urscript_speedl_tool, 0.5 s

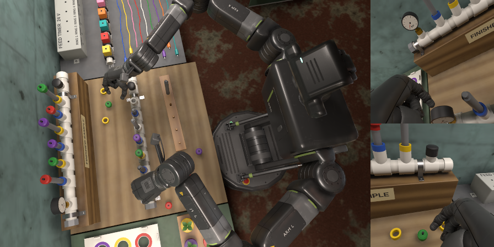R -265 880 371, -17 88 -44, -93 1 37, 26, tips 15 18 124, 15 75 125, 7 44 74, -10 40 66, -21 39 60. L -119 827 31, 0 100 0, 90 0 44, 24, tips 15 -20 124, 15 -75 126, 7 -43 74, -10 -41 66, -22 -39 59. Base. Camera 991, 0 96 28, 100 0 0

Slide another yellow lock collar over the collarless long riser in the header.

speedl(in_tool([-0.066, 0.143, 0.060, -0.35, 0.01, 0.63]), a=5) # right
rq_move(185) # right
set_thumb([0.000, 0.000, 0.000]) # right
set_index([0.000, 0.000, 0.000]) # right
set_middle([0.000, 0.000, 0.000]) # right
set_ring([0.000, 0.000, 0.000]) # right
set_little([0.000, 0.000, 0.000]) # right
speedl(in_tool([0.000, 0.000, 0.000, 0.00, 0.00, 0.00]), a=5) # left
rq_move(190) # left
set_thumb([0.000, 0.000, 0.000]) # left
set_index([0.000, 0.000, 0.000]) # left
set_middle([0.000, 0.000, 0.000]) # left
set_ring([0.000, 0.000, 0.000]) # left
set_little([0.000, 0.000, 0.000]) # left
set_base([0.000, 0.000, 0.000])
